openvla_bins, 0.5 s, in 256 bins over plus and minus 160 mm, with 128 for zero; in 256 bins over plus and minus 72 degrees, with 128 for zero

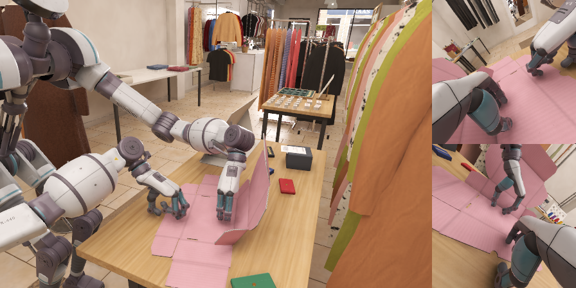R -160 243 901, 2 97 25, 94 7 -33, 32, tips 22 22 136, 23 95 139, 8 54 93. L 27 225 916, -8 92 38, 13 -37 92, 37, tips 22 -29 153, 30 -87 155, 6 -86 154. Base. Camera 581, 4 -92 -38

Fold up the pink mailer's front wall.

141 128 126 128 128 128 73 129 128 129 128 127 128 128 128 128 128 128 128 128 128 128 84 128 128 128 128 128 128 128 127 128 128 128 128
